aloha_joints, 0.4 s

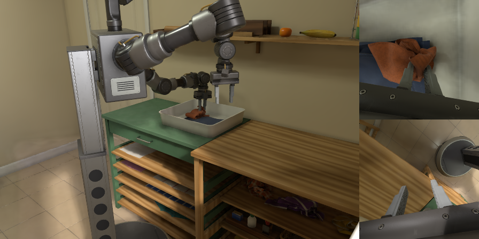R joints 121 43 -117 127 -73 15 93, 433 -290 332, 0 0 -100, -98 22 0, 48. L joints 41 9 14 55 -17 -100 -87, 625 397 69, -6 -1 -100, 100 6 -6, 22. Torso joints 848. Base. Camera -150 -1420 704, 30 89 -34, 94 -33 -4
[0.713, 0.165, 0.251, 0.958, -0.293, -1.751, -1.517, 0.20, 2.112, 0.751, -2.038, 2.218, -1.272, 0.257, 1.631, 0.44, 0.848, 0.000, 0.000, 0.000]

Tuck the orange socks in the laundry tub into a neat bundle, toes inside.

[0.692, 0.155, 0.266, 1.026, -0.302, -1.772, -1.517, 0.20, 2.112, 0.751, -2.038, 2.218, -1.272, 0.257, 1.631, 0.44, 0.848, 0.000, 0.000, 0.000]
